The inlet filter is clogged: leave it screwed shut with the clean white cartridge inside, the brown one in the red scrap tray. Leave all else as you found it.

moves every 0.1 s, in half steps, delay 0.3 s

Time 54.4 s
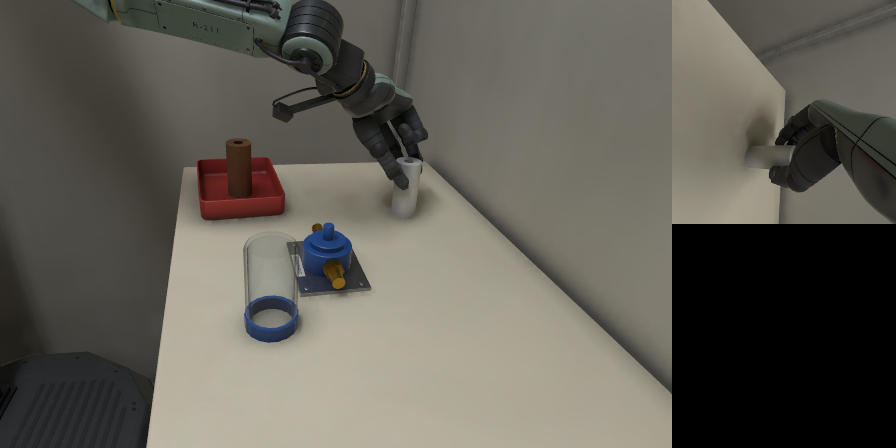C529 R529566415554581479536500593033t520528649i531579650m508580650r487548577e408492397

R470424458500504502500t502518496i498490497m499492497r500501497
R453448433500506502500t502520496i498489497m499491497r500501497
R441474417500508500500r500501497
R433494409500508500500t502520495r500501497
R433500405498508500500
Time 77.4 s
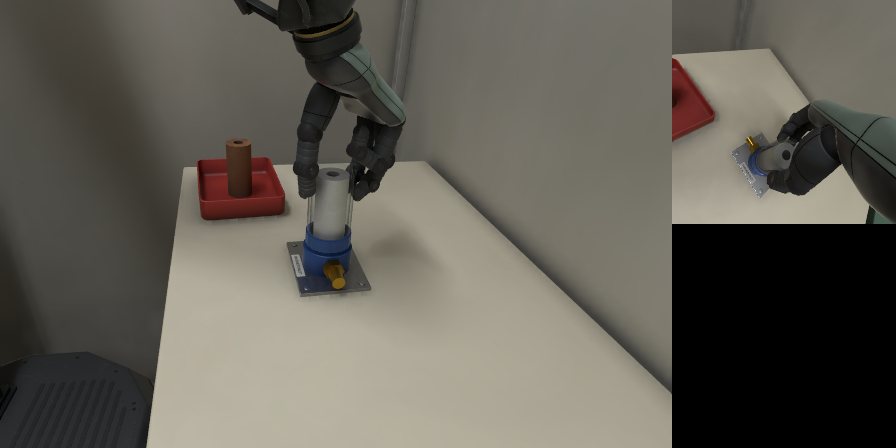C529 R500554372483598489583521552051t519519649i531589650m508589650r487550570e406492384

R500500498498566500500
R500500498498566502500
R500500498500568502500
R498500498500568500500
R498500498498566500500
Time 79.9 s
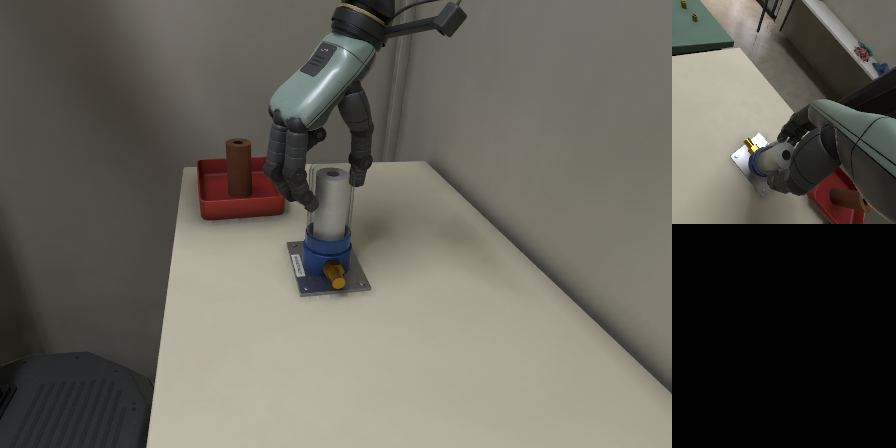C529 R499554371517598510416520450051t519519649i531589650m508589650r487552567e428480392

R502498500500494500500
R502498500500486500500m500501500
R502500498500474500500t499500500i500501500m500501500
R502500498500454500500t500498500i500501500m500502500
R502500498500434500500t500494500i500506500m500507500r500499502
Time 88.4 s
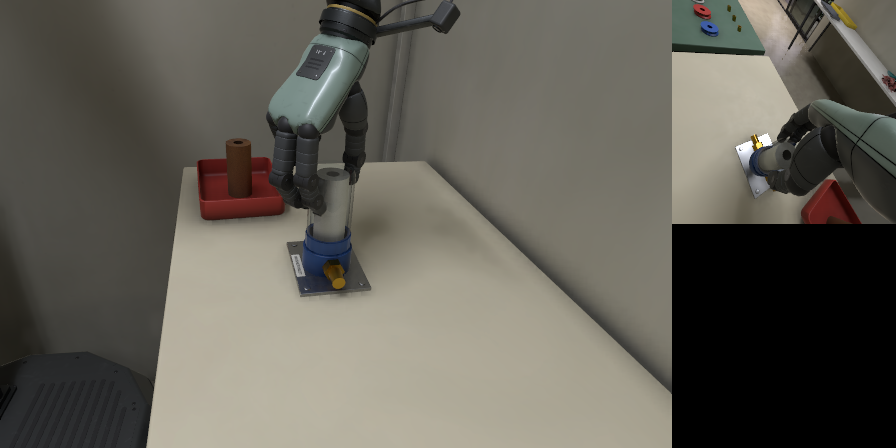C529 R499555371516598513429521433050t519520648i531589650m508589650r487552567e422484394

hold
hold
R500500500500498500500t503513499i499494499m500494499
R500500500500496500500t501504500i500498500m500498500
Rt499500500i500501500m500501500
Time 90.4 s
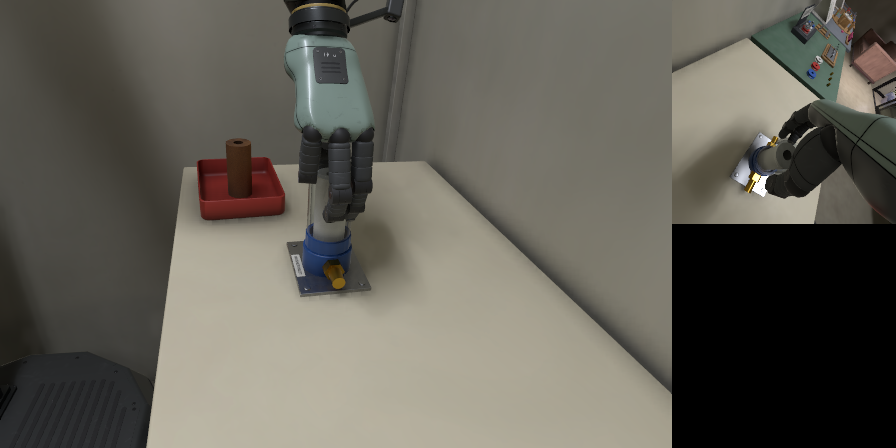C529 R500554371493598520530521407067t519513649i531599650m508600650r487549579e406493394

R502500502500434498500
R502502502500434500500
R502502504502434500500
R502500504502434500500
R500500504500434500500
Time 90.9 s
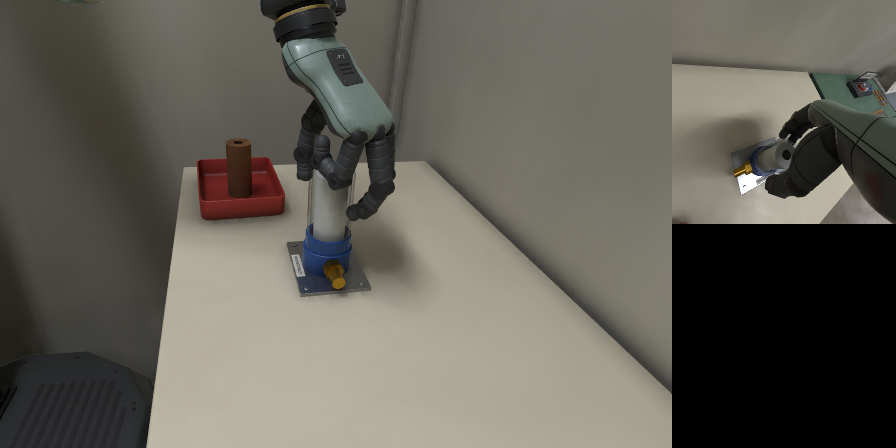C529 R500554371483598511581521445067t519513649i530599650m508600650r487549579e398496392

R500500502500436498500
R500500502502436498500
R500500504502434500500
R498500504500432502500
R500498502500430500500
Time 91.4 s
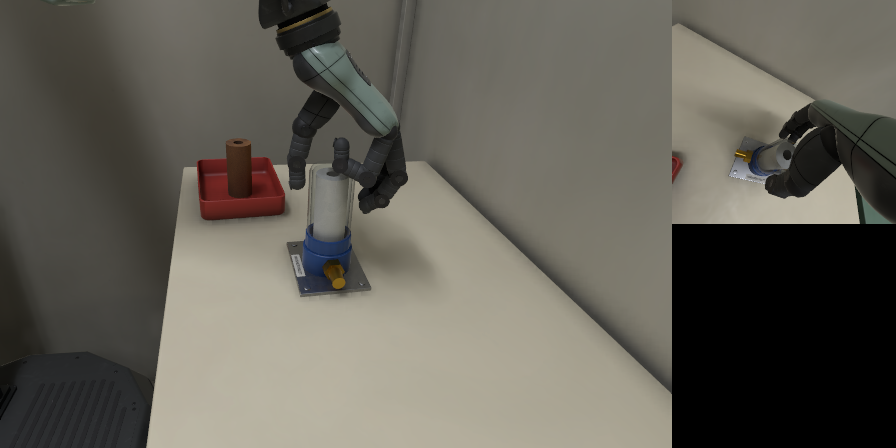C529 R500555371479598499598521504067t519513649i530599650m508600650r487549579e399495389

R498500502502430500500
R498500502502428502500
R498500502500424502500
R496498502500422500500
R496498502502422500500
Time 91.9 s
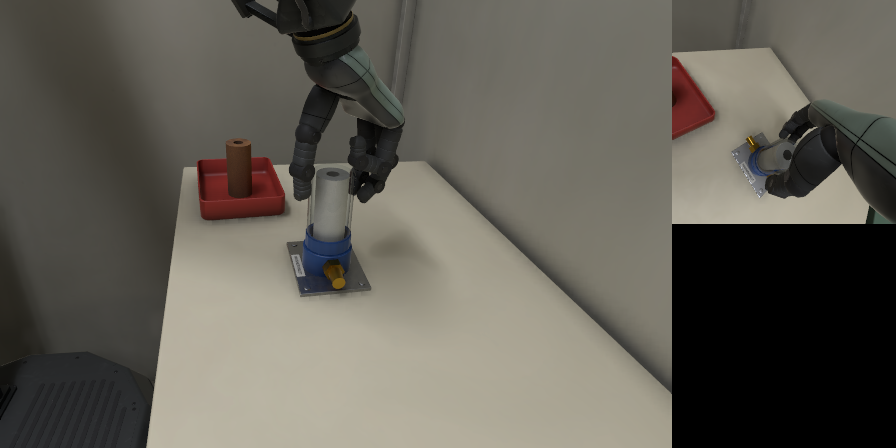C529 R500555372484598486574521564067t519513649i530599650m508600650r487549579e407492384

R496500502500420502500
R496500502500420502500
R496500500500420502500
R496498498500420500500
R496498498500420500500
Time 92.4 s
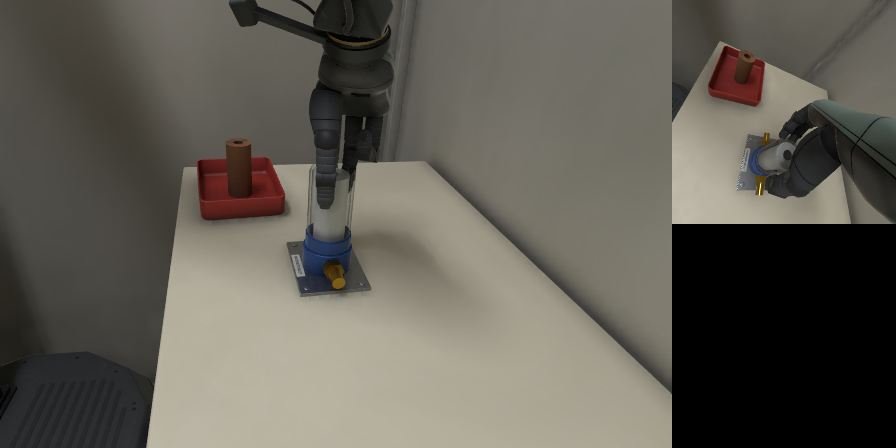C529 R499555372498598479510521597067t519513649i530599650m508600650r487549579e420484380

R496500498498420502500
R496500498498424502500
R498498500500432502500
R498498500500450502500
R498500498498470500500
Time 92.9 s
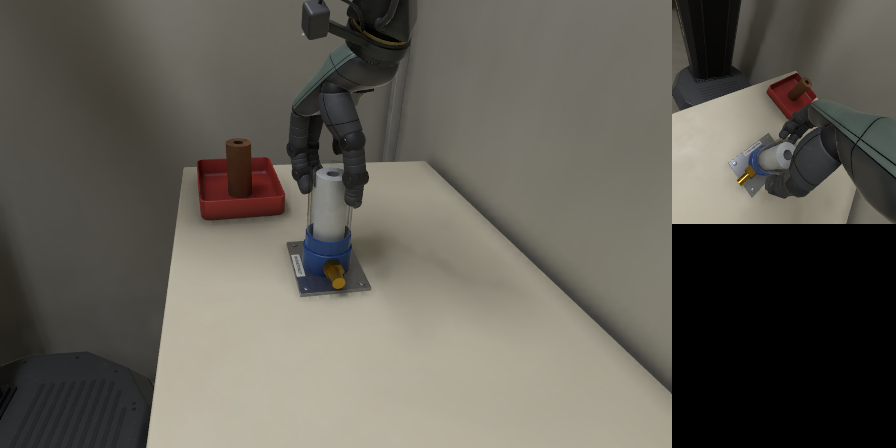C529 R499555372513598484440521577067t519513649i530599650m508600650r487549579e432476380

R500500498498486500500
R500500500
hold
R500500500
Rt500502500i500498500m500497500
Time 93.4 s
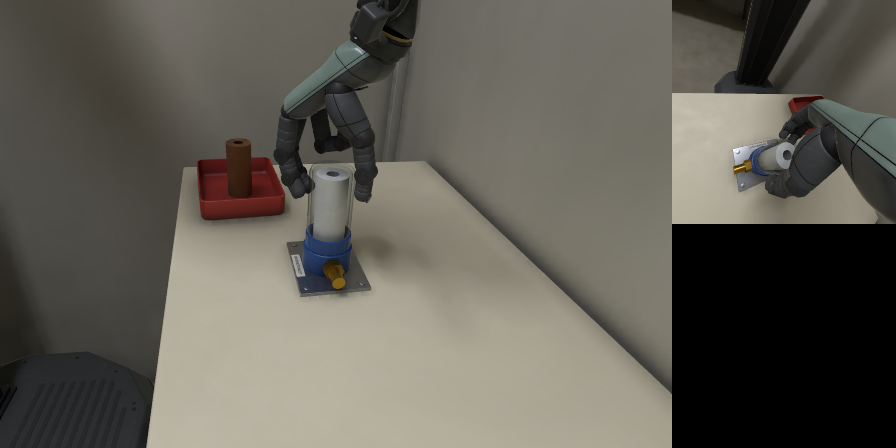C529 R499554372518598489417521552067t519513649i530599650m508600650r487549579e435473383

R500500500500502500500t500505500i500495500m500495500
R500500500500504500500m500495500
R500500500500504500500t500504500i500495500m500495500
Rt500504500i500495500m500495500
R500500500500504500500t500504500i500495500m500495500
R500500500500508500500t500499500i500495500m500495500
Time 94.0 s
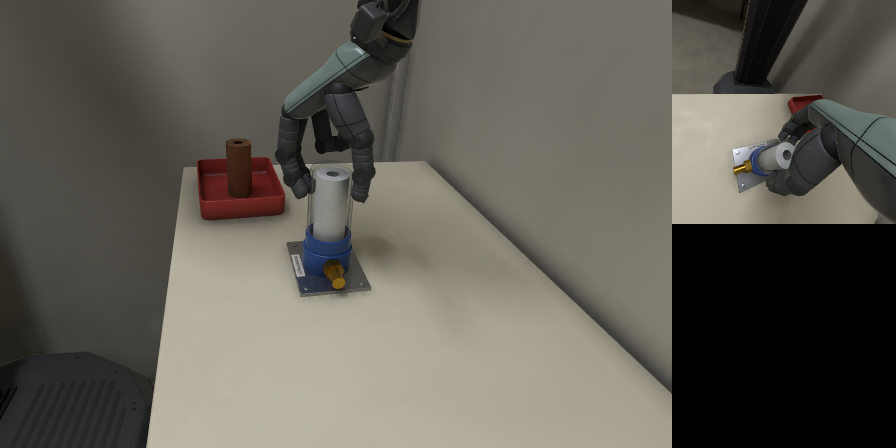C529 R499555372517598489418521554058t519517649i530594650m508595650r487549579e435473383

R500500500500516500500t500501500i500499500m500499500
R502500500500530500500t502517498i499492499m500492498r500500498
R504500502500550498500t503533493i499486497m500486495r500500496
R504500502500568498500t504540489i498480496m500481494
R502500502500576500500i498480495r500500496
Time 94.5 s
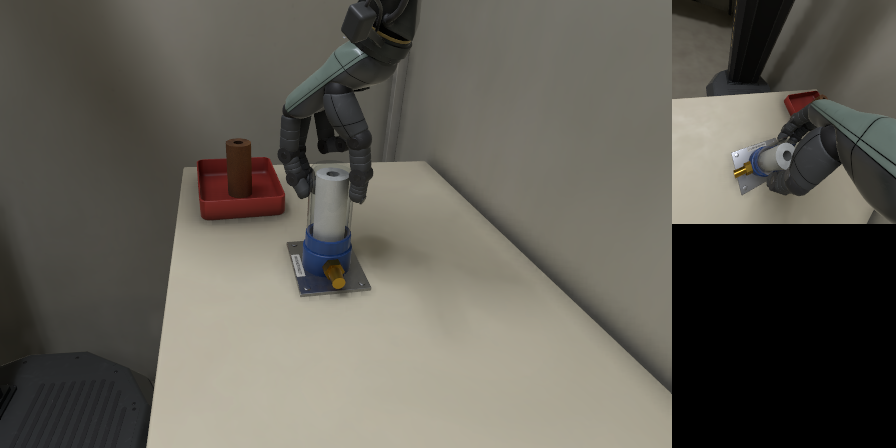C529 R499555372516598487424521562054t519518649i531591650m508591650r487549579e435473382

R504498502500580500500t504540489i498478495m499479494r500500497
R504500502500582498500r500500497
R504500502500582498500r500501497
R504500500498580498500
R504500500498580498500t503540488r500501497
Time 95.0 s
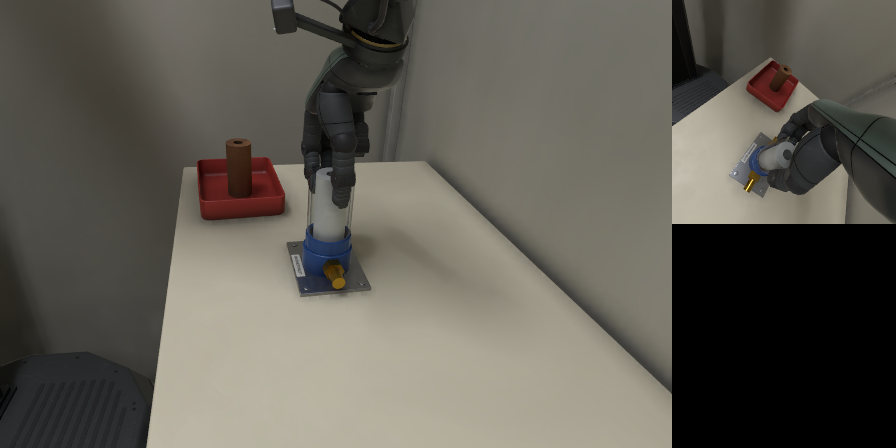C529 R499555372503598480480521596049t520521649i532590650m508590650r487549574e429478379

R504500500498580500500
R504500498500580500500r500501497
R502500498498578500500
R502500498498576500500
R502500498498574500500
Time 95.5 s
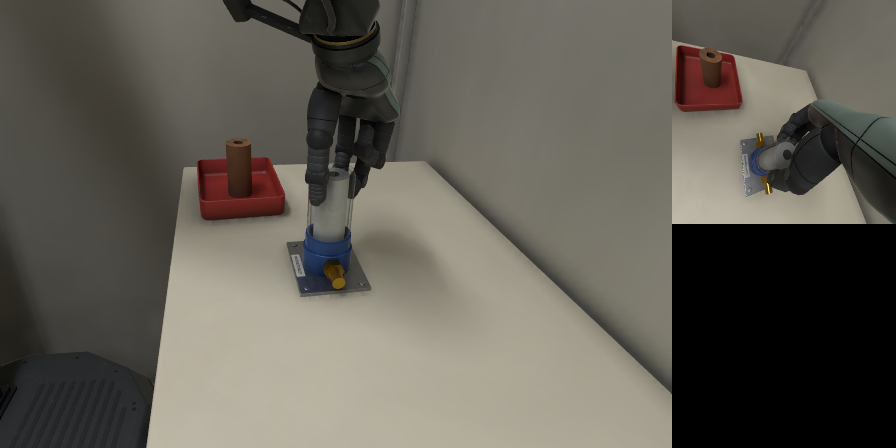C529 R500555372488598483553521582049t519521649i532589650m508589650r487550569e415487381

R502500498498572500500
R502500498498570500500
R502500498498568502500
R502500498498566502500
R502500498498564502500
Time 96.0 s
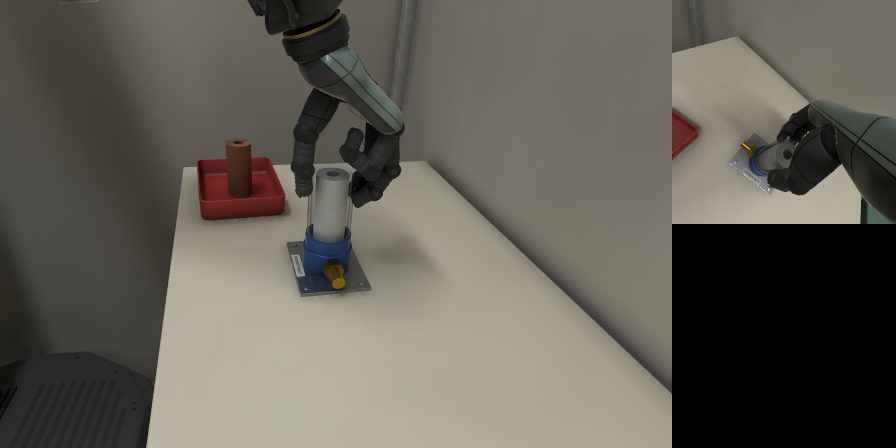C529 R500555371480598495594520527049t519521649i532589650m508589650r487551568e403494386

R500498498498564502500
R500498498498564502500
R500500496500564502500
R500500496500566502500
R498498498500566502500t505541488i497480495r500501499
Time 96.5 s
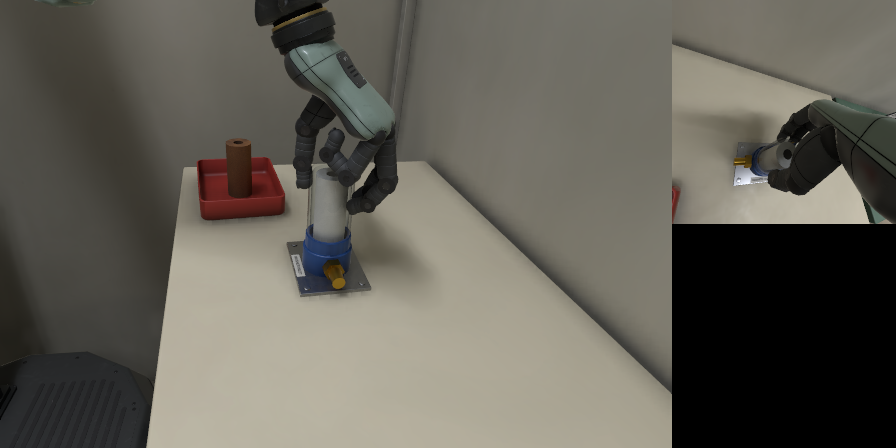C529 R500555371481598508592520466049t519521649i532589650m508589650r487551568e397496390

R498500498500568502500
R498500498500570504500
R498498498500572504500
R498500498500572504500
R498500500500574502500
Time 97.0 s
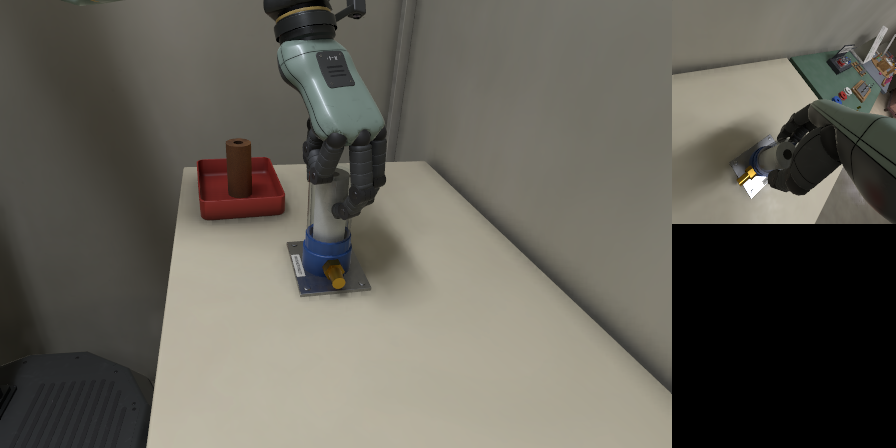C529 R499555371490598518553520418049t519521649i531589650m507589650r487552567e399496393

R498500500502576502500
R496500500502580502500
R496500500502580504500
R496500502502578504500t509540488
R496500502502568502500
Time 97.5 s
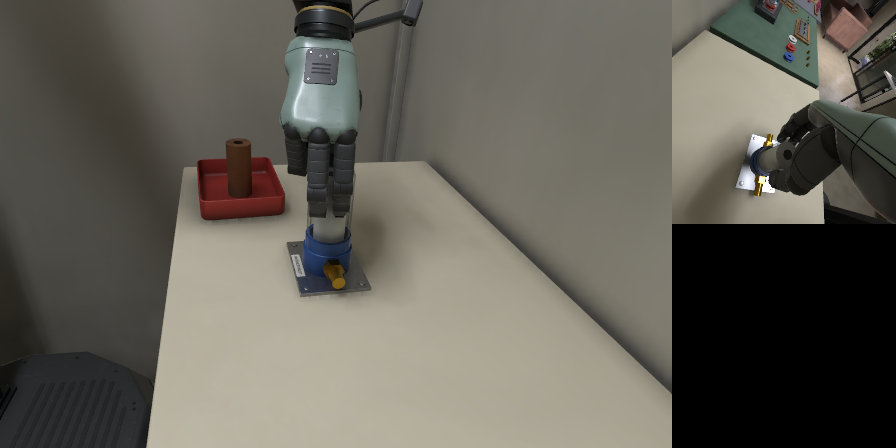C529 R499555371505598520487521403049t517521649i531589650m508589650r487552567e409492395

R492500502504552502500t517540489m499477493
R492500504504534502500t523540489
R496500504504518502500t526540489
Rt527540489
Rt529540488i494481495m497477492
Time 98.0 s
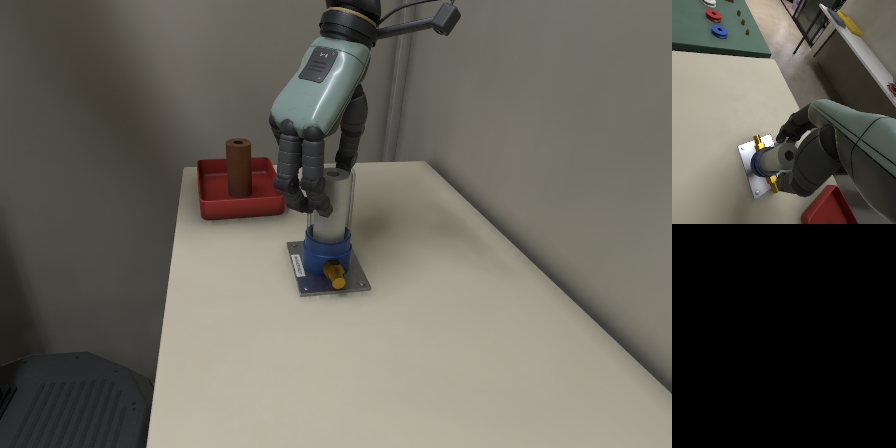C529 R499555371515598514436520426046t505523647i533586650m510591650r487552567e421485394

hold
Rt517525496i496488498m498486496
R498500500t503504500i499498500m501498500
R498500500504506502500t499499500i501500500m501501500
R498500500504504502500i500501500m501501500
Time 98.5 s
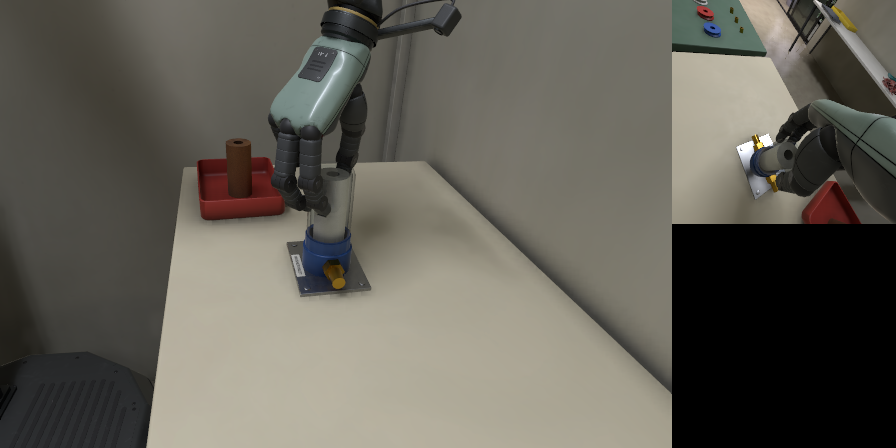C529 R499555371515598514435520427046t506523647i534587650m509590650r487552567e422484394

R500500500504502500500t501500500m500501500
R500500500502500500500t501500500i499501500m500501500
R500496500502496500500t501497500i500504500m500504500
R500488500500492500500t507493501i498508500m499507500r500498505
R500474500500484500500t512490501i498512500m499509500r500497508
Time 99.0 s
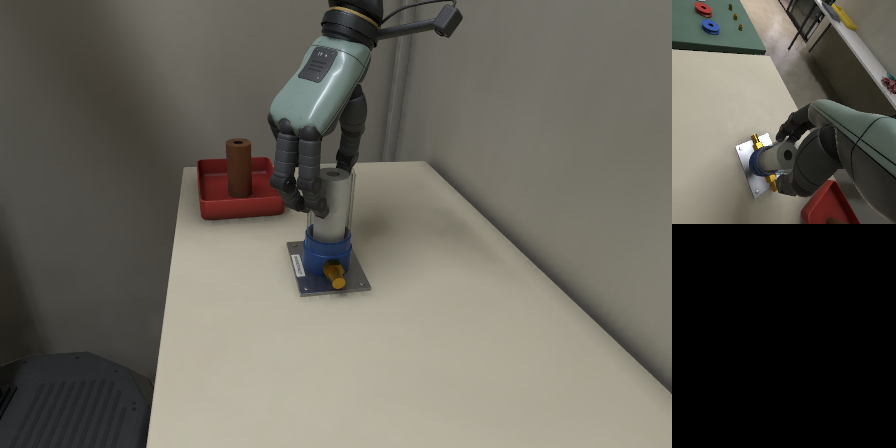C529 R499555371514598515434521428051t505520647i534589650m510592650r487552567e423484394

R502456500500470500500t511491501i497511500m499510500r500497508
R502442500500454500500t507492501i498510500m499510500r500499507
R498432500498442498500t503492501i499509500m499511500r500500505
R490432502494442494500t502490500i500510500m499511500
R474450506488452488500t502490500i500510500m500510500r500500502
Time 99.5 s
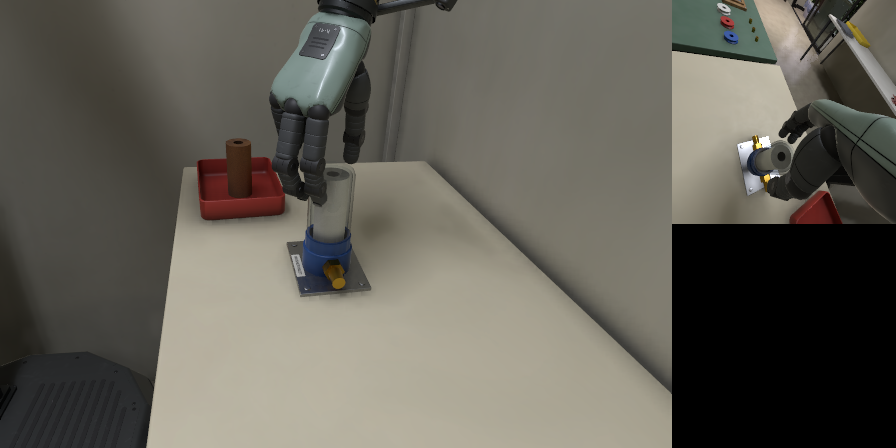C529 R499548371511598518448521417073t516510648i531602650m509603650r487548575e420486394

R462464508484462482500i500506500m500506500
R456470509484466476500m500501500
R450474509484470472500
R446480507484472470500m500498500
R450484507486476470500
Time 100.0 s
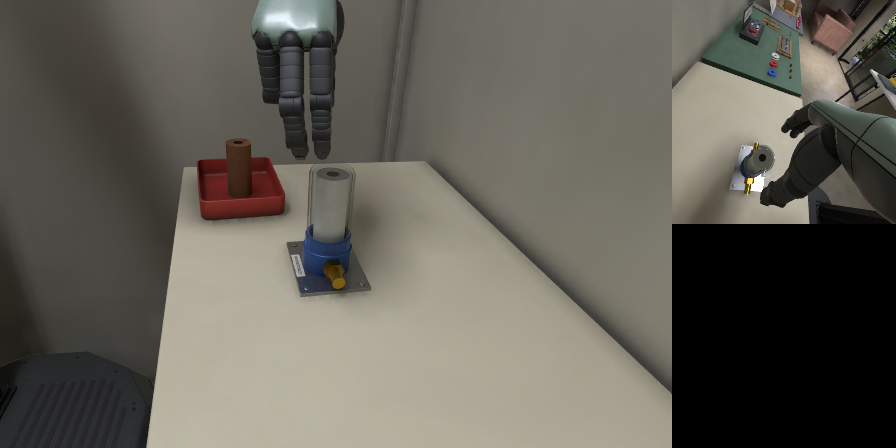C529 R493533372514598513493514401101t519497649i531616650m508618650r487548580e403494397

R460488508490482476500
R476492504494488484500
R492498502
R500502500
hold
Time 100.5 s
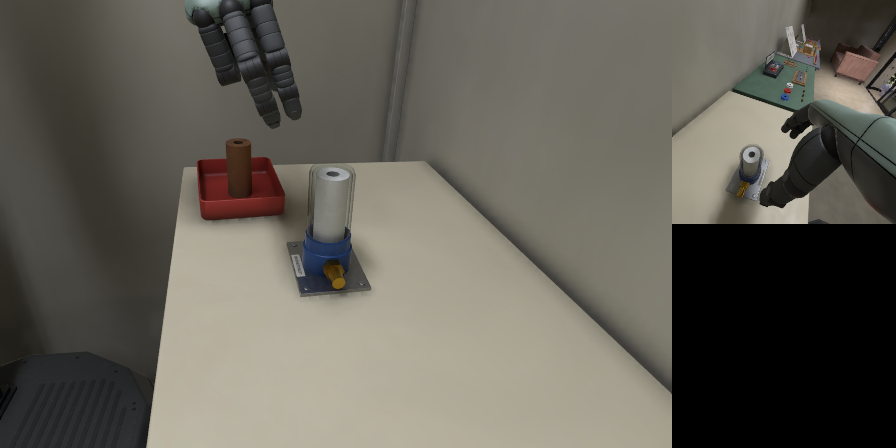C529 R482528374535593507517501402100t520496649i531616650m508616650r487548580e372501398

hold
hold
hold
hold
hold
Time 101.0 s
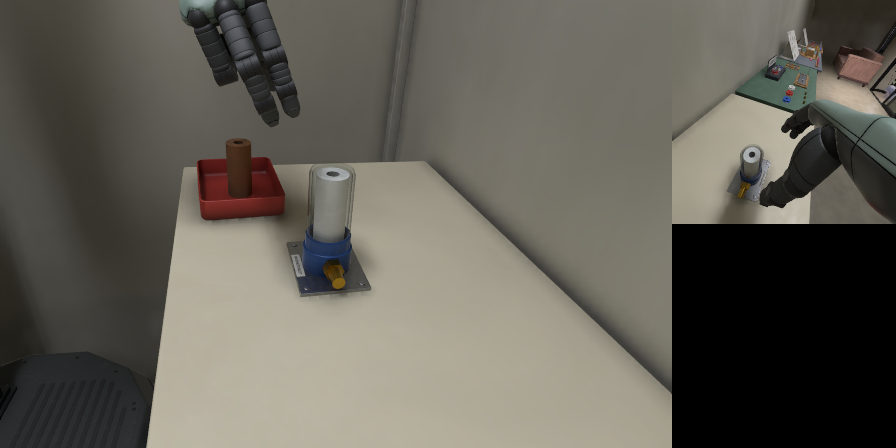C529 R481528374537593507518500402100t520496649i531616650m508616650r487548580e368501398

hold
hold
hold
hold
hold
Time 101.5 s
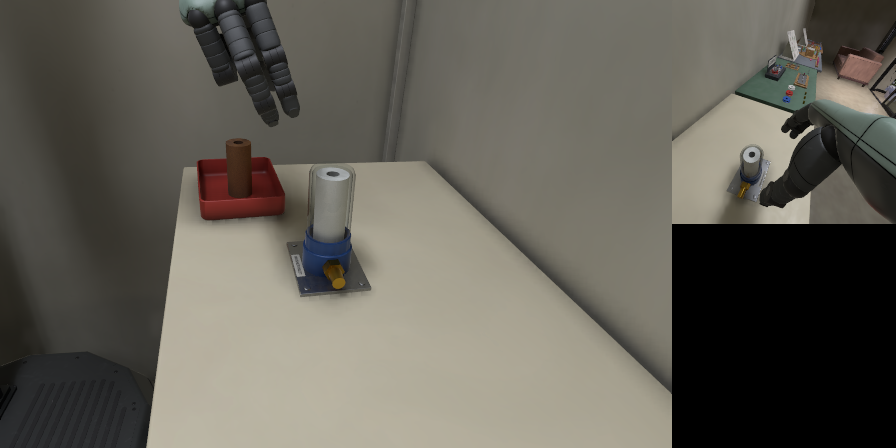C529 R481528374537593507518500402100t520496649i531616650m508616650r487548580e368501398

hold
hold
hold
hold
hold
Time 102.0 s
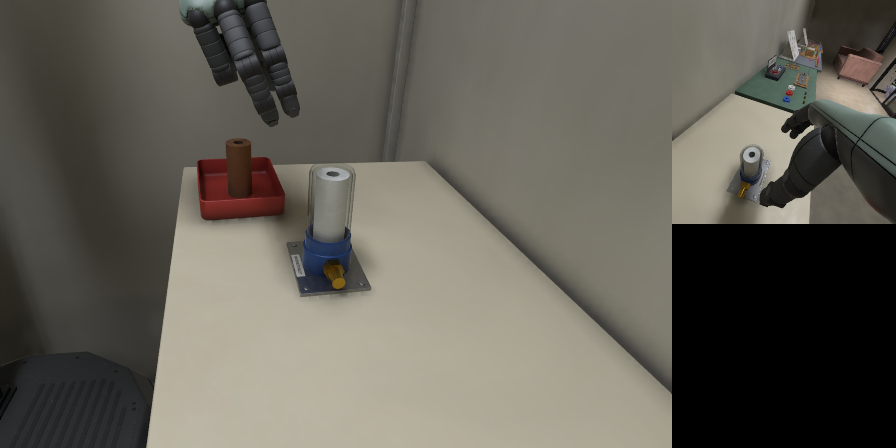C529 R481528374537593507518500402100t520496649i531616650m508616650r487548580e368501398

done
